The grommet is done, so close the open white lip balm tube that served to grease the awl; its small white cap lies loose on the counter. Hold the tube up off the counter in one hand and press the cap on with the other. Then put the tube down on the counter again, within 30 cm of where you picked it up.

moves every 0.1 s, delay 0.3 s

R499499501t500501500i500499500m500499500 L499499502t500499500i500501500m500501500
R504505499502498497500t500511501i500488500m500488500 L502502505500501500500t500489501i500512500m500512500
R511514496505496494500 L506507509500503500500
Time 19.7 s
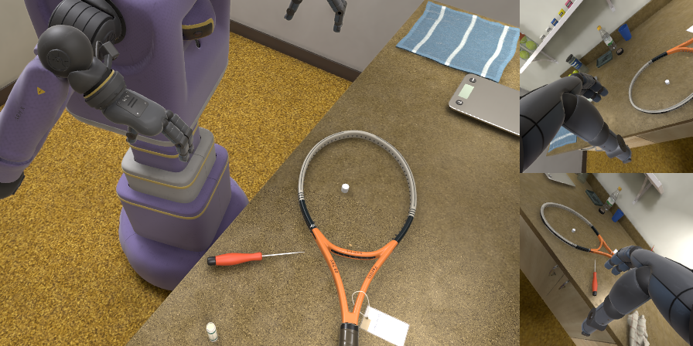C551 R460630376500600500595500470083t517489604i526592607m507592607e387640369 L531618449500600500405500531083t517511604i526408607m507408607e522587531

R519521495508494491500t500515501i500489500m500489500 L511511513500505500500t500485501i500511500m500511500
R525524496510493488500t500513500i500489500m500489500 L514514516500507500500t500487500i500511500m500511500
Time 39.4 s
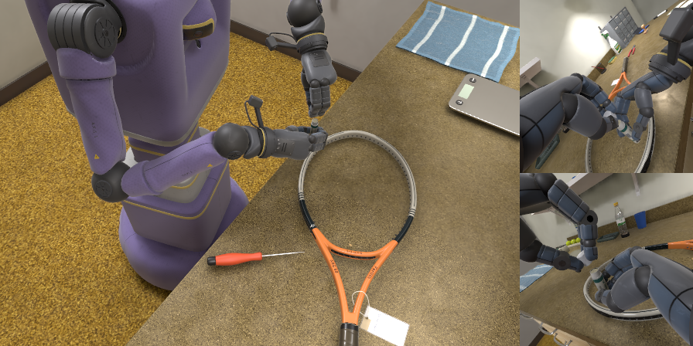C551 R532669418551547572583494445008t517529605i526552606m507552606e422683397 L533653421509595469475533591005t518472605i526452606m507452606e528622531

L499502501
Rt504533483i500475485m500485493 L500500500
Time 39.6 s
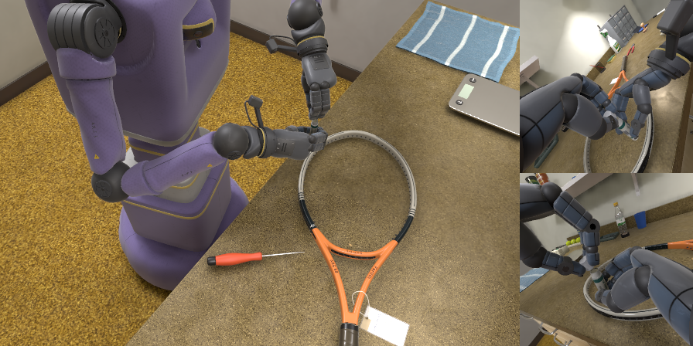C551 R532669418551547572583494445008t517529605i526552606m507552606e422683397 L533656421509595470475532591005t518472605i526452606m507452606e528623531

L500499499501500500500
L499499499503500500500
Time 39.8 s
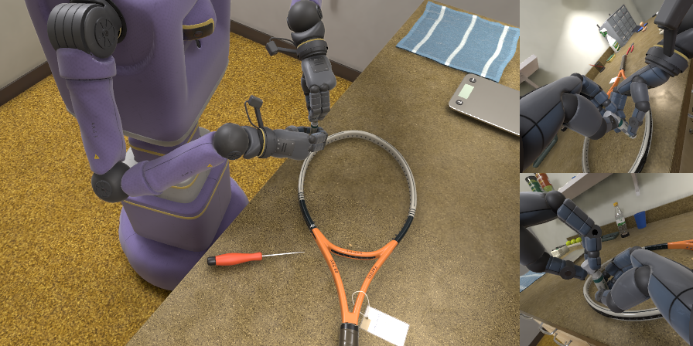C551 R532669418551547572583494445008t517529605i526552606m507552606e422683397 L533657421509595470475532591005t518472605i526452606m507452606e528624531

L499499499506500501500
L500500499510500503500
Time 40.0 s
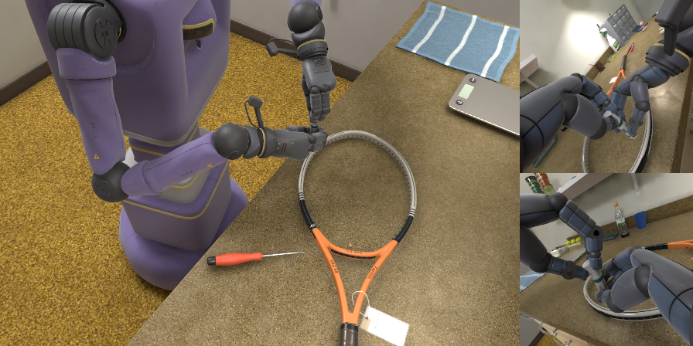C551 R532669418551547572583494445008t517529605i526552606m507552606e422683397 L533657421509595470475531592005t518472605i526452606m507452606e528624531

L500502498515500504500
L499502499516500504500
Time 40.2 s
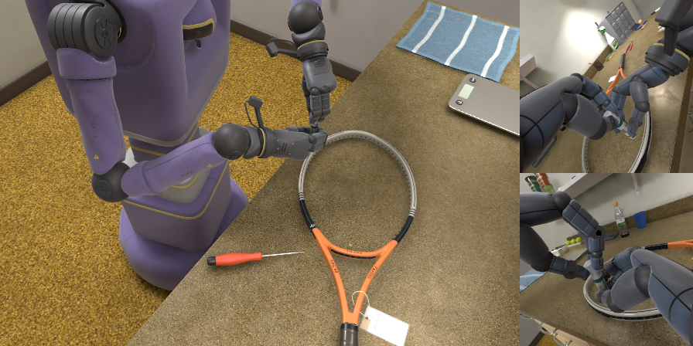C551 R532669418551547572583494445008t517529605i526552606m507552606e422683397 L533657421509596473475528592005t518472605i526452606m507452606e528623529

L498501500510500503500
hold
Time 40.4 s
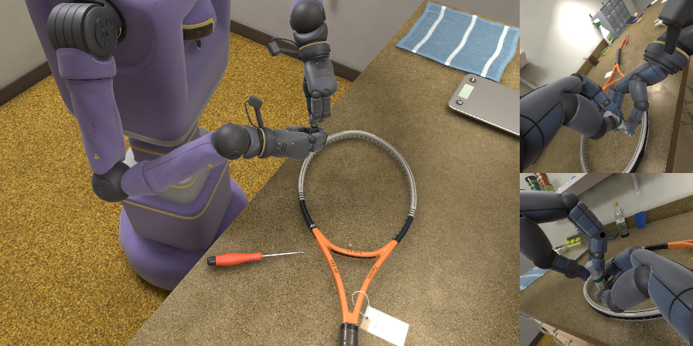C551 R532669418551547572583494445008t517529605i526552606m507552606e422683397 L534658420506598482474519595004t518472605i526452606m507452606e527621526

hold
L499498502500500500500
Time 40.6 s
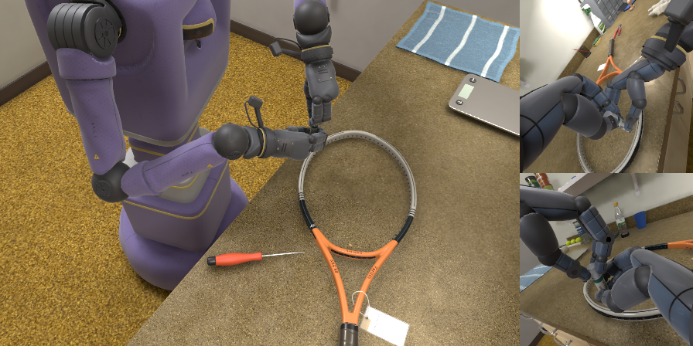C551 R532669418551546572583494445008t517529605i526552606m507552606e422683397 L534658420503600493473508596004t518472605i526452606m507452606e524618521

hold
L499499501
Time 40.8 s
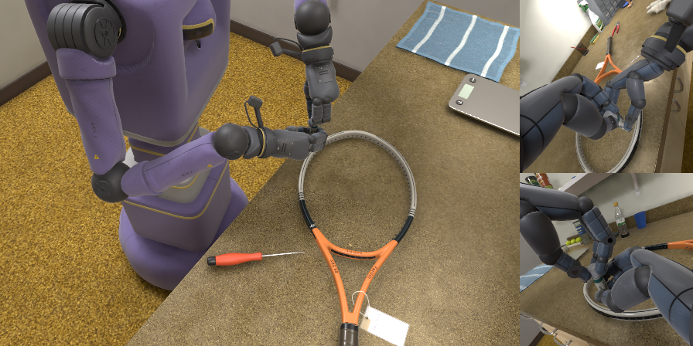C551 R532669418551547572583494445008t517529605i526552606m507552606e422683397 L534659420503600494473506596004t518472605i526452606m507452606e523617520

L499501502
L499504502501500499500
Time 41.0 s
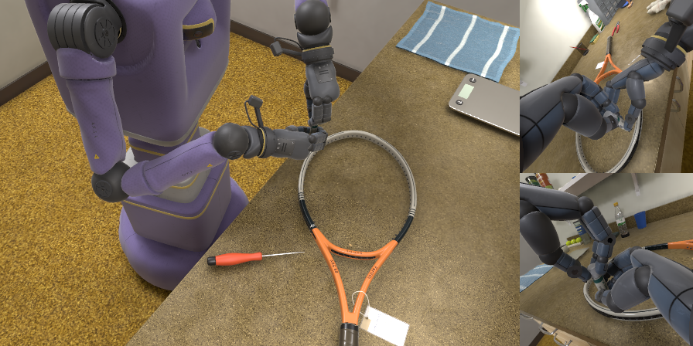C551 R532669418551546572583494445008t517529605i526552606m507552606e422683397 L534658420503600494473506596004t518472605i526452606m507452606e523617520

L499505502
L499506501501500499500t498474488i500518489
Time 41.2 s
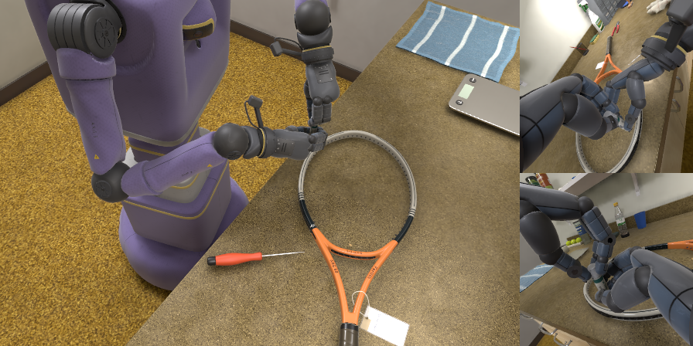C551 R532669418551546572583494445008t517529605i526552606m507552606e422683397 L534659420503600494473506596004t518472605i526452606m507452606e523617520

L499508502t499471486i500520488m500511495
L499509502t500468484i500522486m500512494
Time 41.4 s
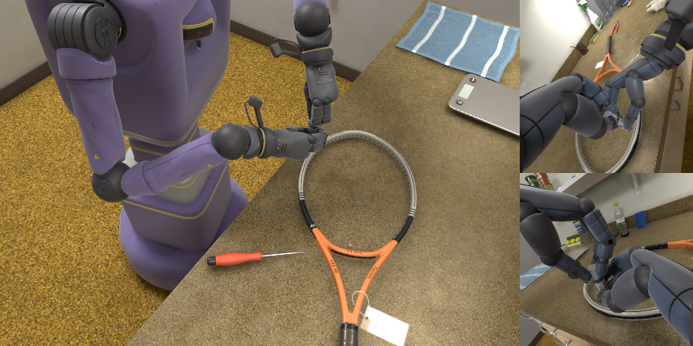C551 R532670418551547572583494445008t516529605i526552606m507552606e422683397 L534659420503600495473506596004t518472605i526452606m507452606e523618520

L499510502t501467482i500523485
L499510502m500512494
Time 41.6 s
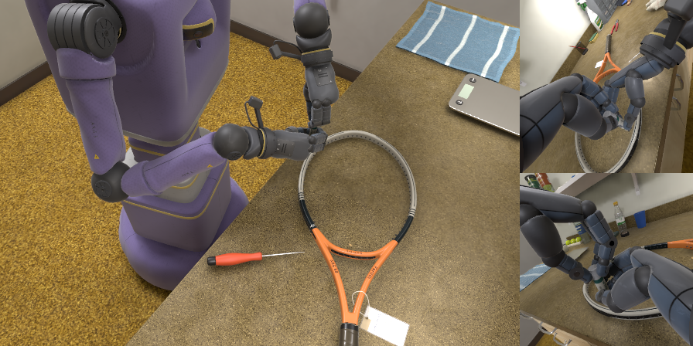C551 R532670418551547572583494445008t516529605i526552606m507552606e422683397 L534660420504600495473506596004t518472605i526452606m507452606e523618519

L499510503
hold
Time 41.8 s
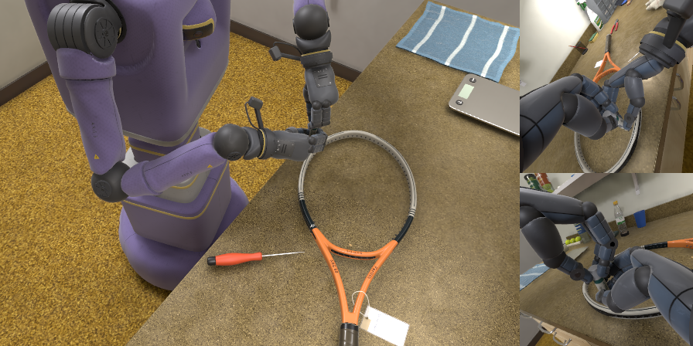C551 R532671418551547572583494445008t516529605i526552606m507552606e422683397 L534661420504600495473506596003t518471605i526453606m507453606e523618519

hold
Rt506534482i500476486m500486494 Lt504467482i500522486
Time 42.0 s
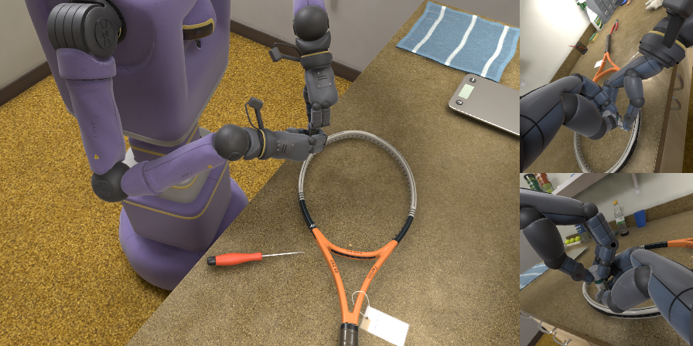C551 R532671418551547572583494445008t515529605i526552606m507552606e422683397 L534661420504600495473506596003t518471605i526453606m507453606e523619519

L499507502
L499503502
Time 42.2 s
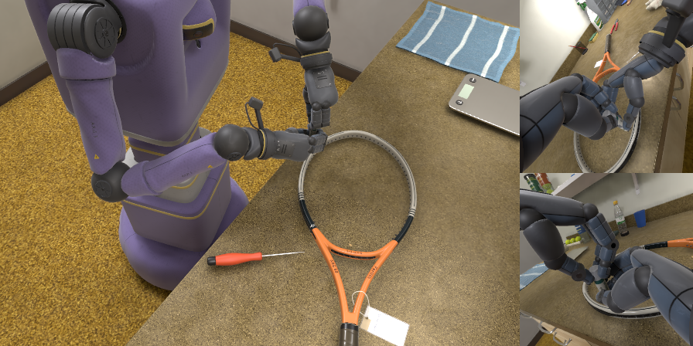C551 R532671418551547572583494445008t515529605i526552606m507552606e422683397 L534662420504600495473506596003t518471605i526453606m507453606e523619519

L499499503
L499497503
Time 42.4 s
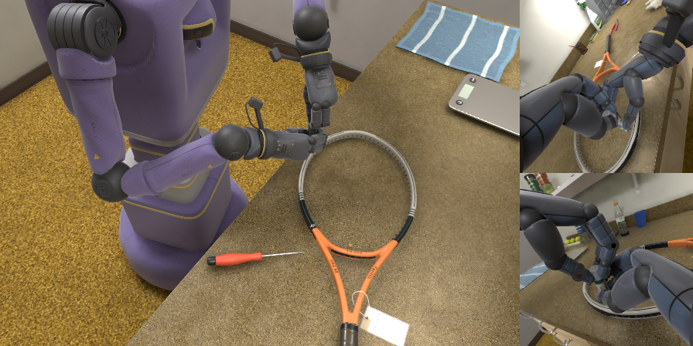C551 R532671418551547572583494445008t515529605i526552606m507552606e422683397 L534662420504600495473506596003t518471605i526453606m507453606e523619519

L499496502
hold
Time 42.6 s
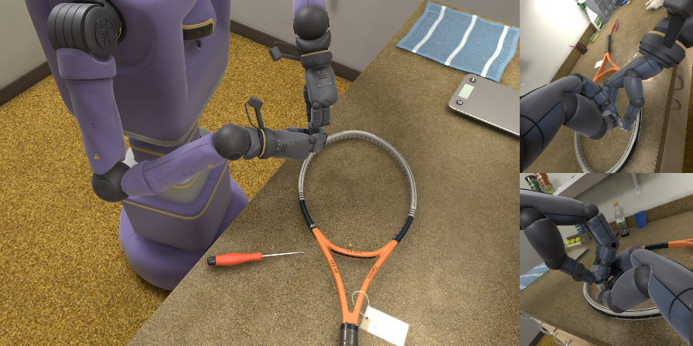C551 R532670418551546572583494445008t515529605i526552607m507552607e422683397 L534661420504600495473506596003t520471605i526453606m507453606e523618519

L498499502
hold
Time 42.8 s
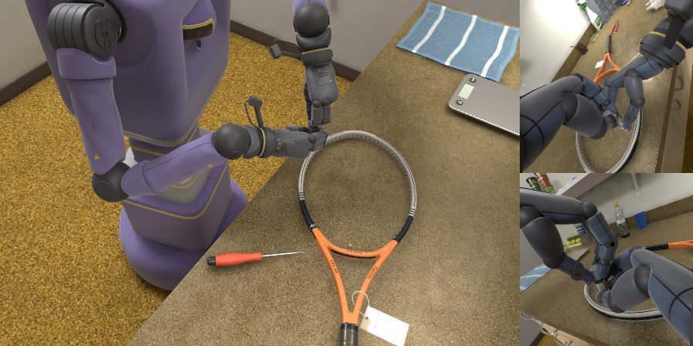C551 R532669418552546572583493445008t515529605i526552607m507552607e422683397 L534660420504600495473506596003t520471605i526453606m507453606e523618519

hold
Lt500474489i500517490m500510496
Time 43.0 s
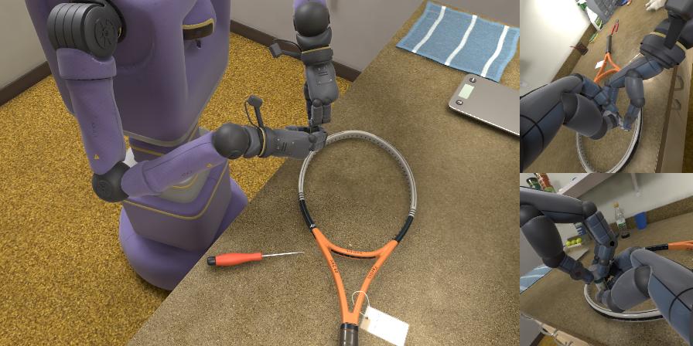C551 R532669418552546572583493445008t516529605i526552607m507552607e422683397 L534659420504600495473505596003t520471605i526452606m507452606e523617519

Lt500491497i500506497m500503499
L499499501t500501500i500499500m500499500
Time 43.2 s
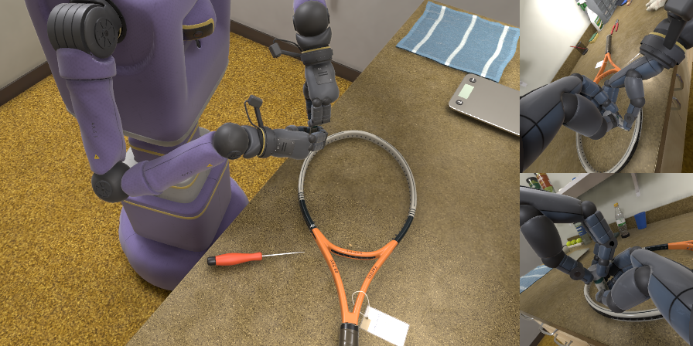C551 R532669418551546572583493445008t516529605i526552607m507552607e422683397 L534659420504600496473505596003t520471605i526452606m507452606e523617519

R499499501 Lt500503500i500497500m500497500
Lt500504500i500495500m500495500
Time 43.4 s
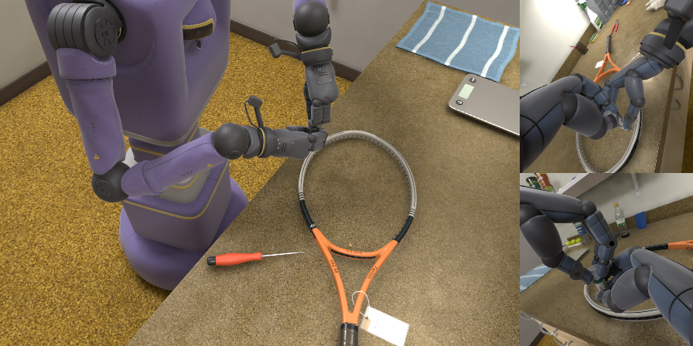C551 R532669418551546572583494445008t516529605i526552607m507552607e422683397 L534659420504600496473505596004t520471605i526452606m507452606e523617519

Lt499507500i500491500m500491500
Lt498505500i500490500m500490500
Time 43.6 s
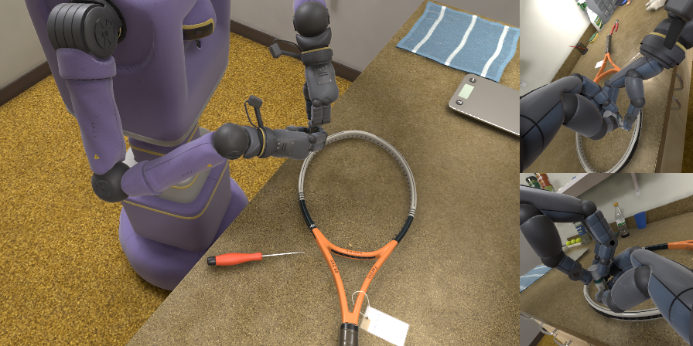C551 R532669418551546572583494445008t516529605i526552607m507552607e422683397 L534659420504600496473505596007t520473605i526451606m507451606e523617519

Lt498502500i500494500m500494500
L500498502t498504500i500494500m500494500
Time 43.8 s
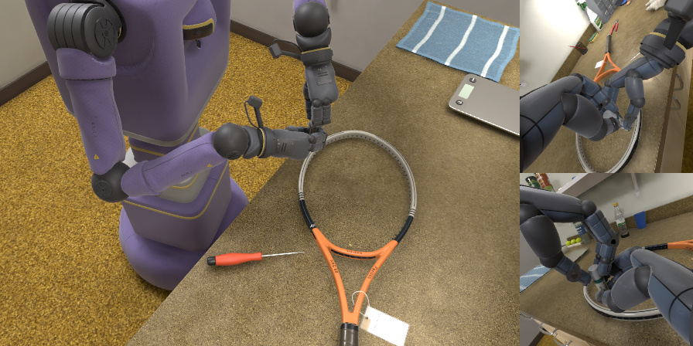C551 R532669418551546572583494445008t516529605i526552607m507552607e422683397 L533659420504600496473505596012t519475605i526448606m507448606e523617519

L499493503t499511500i500490500m500490500
R499499500499501500500 L499486505
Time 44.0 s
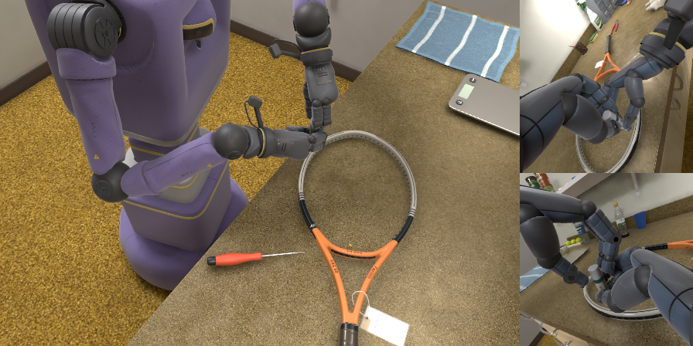C551 R532669418551546572583494445008t516529605i526552607m507552607e422683397 L533659420504600496473505596022t518479605i526441606m507441606e523617519

R495499494499503500500 L499482511
R491498487500505500500 L500481517
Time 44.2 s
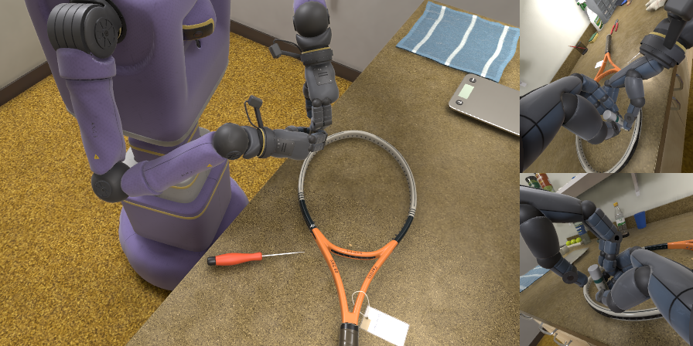C551 R532669418551546572583494445008t516529605i526552607m507552607e422683397 L534659420504600496473505596027t517480605i526438606m507438606e523617519

R488498481500508500500 L501483525i500499500m500499500
R486499475500510500500 L502485531
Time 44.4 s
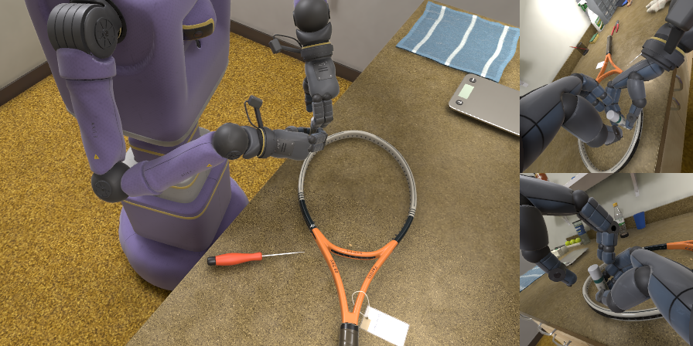C551 R532669417552547571583494444008t516529605i526552607m507552607e422683397 L533656421504600496473505596041t517488605i526432606m507432606e523616520

R483499470500512501500 L502489534
R480499465501514501500 L502493535
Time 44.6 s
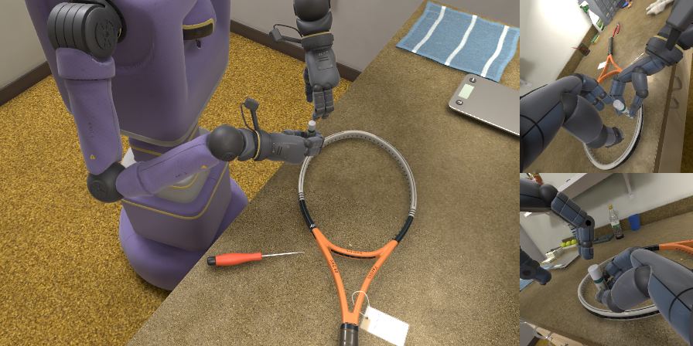C551 R530669413555547569580494440008t516529605i526552607m507552607e419683397 L534652425504600496473505596044t517489605i526430606m507430606e525614523

R478499461501516500500 L502495532
R477499458500517500500t504534482 L502496529
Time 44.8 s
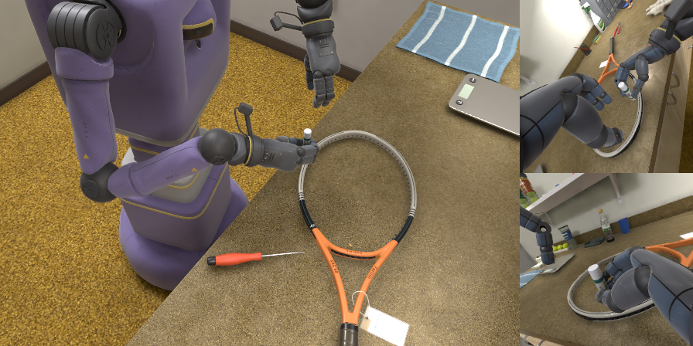C551 R527669407561547564575494434008t516529605i526552607m507552607e416684397 L534650432504600495473505596044t517490605i526430606m507430606e528612530

R477498457500517501500 L502497523
R477498457500517501500 L501498518500500499500
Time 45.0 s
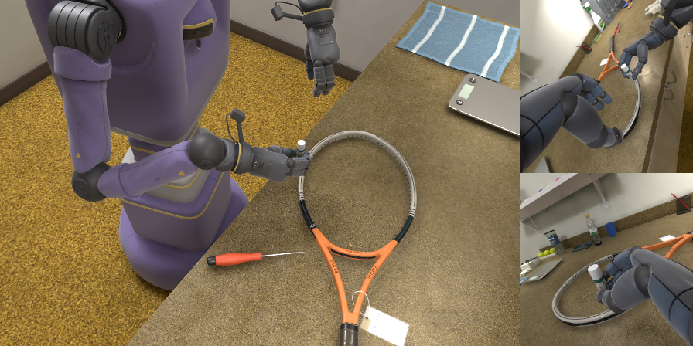C551 R522669398567547557567495426008t516529605i526552607m507552607e411684398 L535649439504600496473505596044t517490605i526430606m507430606e530611537

R476499457500518500500 L500499511
R476499457500518500500
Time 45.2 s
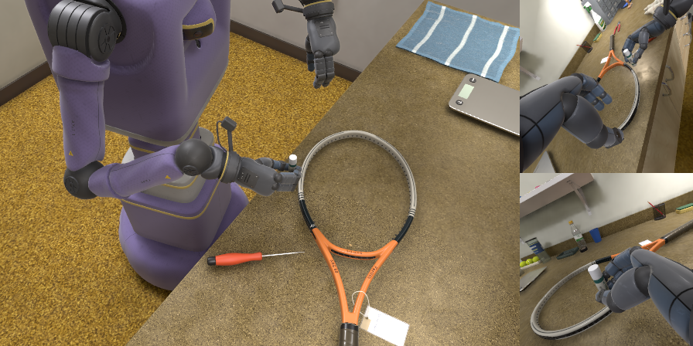C551 R518669389574547548557495418008t516529605i526552607m507552607e406684399 L535648445503600495473505596044t517490605i526430606m507430606e532611543

R476499456500518501500e495501505
R477499456501517501500
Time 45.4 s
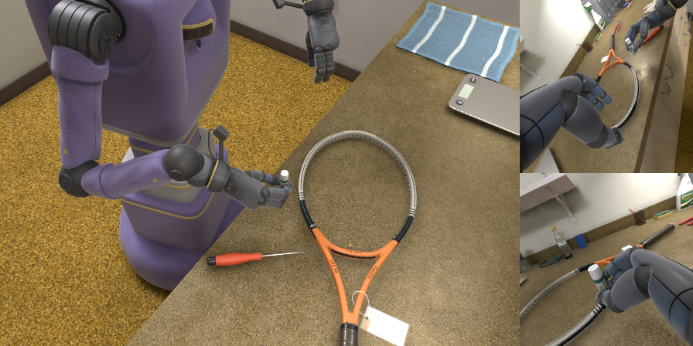C551 R513669379579547538546495411008t516529605i526552607m507552607e403684401 L536648448504600495473506596044t517490605i526430606m507430606e533611547

R477499457500517501500
R477500457500518501500
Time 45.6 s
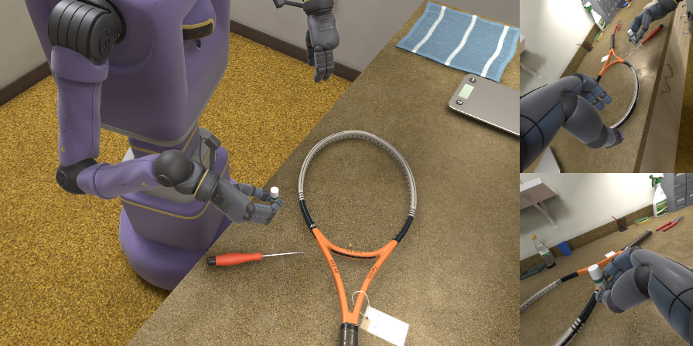C551 R507669369584547527533496406008t516529605i526552607m507552607e401685403 L536648449504600495473506596044t517490605i526430606m507430606e533611548

R478500457500518500500
R478501457500517500500
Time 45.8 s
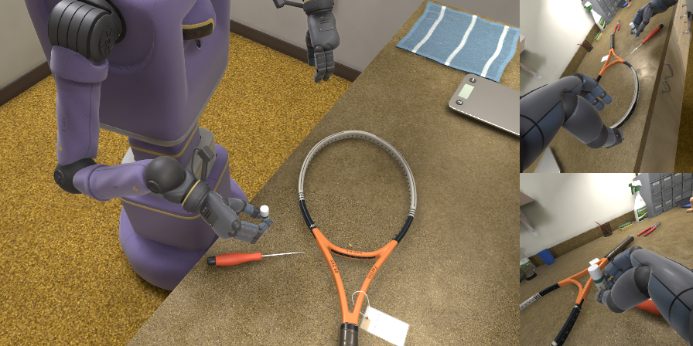C551 R502669358586548517521497402008t516529605i526552607m507552607e399685404 L536648448504600496473505596044t517490605i526430606m507430606e533611548

R478502458500517501500e509501498
R477504457500518501500
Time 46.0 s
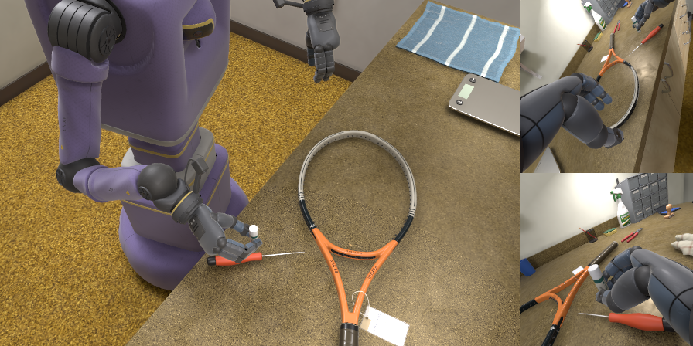C551 R497670348587548505507497400008t516529605i526552607m507552607e400686405 L536648448504600496473505596044t517490605i526430606m507430606e533611548

R478507459500517501500
R481510464500515500500
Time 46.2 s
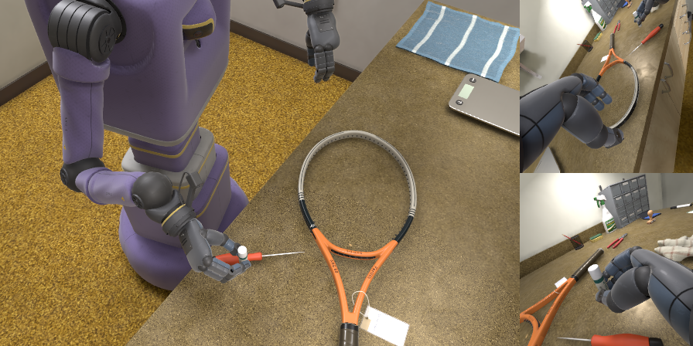C551 R493670338587549494495497400008t516529605i526552607m507552607e402687406 L536648448504600496473505596044t517490605i526430606m507430606e533611548

R485513471500513500500
R488517477500510500500
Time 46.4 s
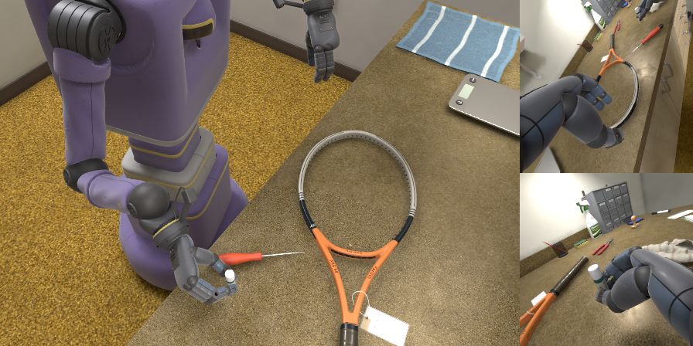C551 R487672328585549482481497402008t516529605i526552607m507552607e404687405 L536648448504600496473505596044t517490605i526430606m507430606e533611548

R492519485t503534482
R495517492e498500500
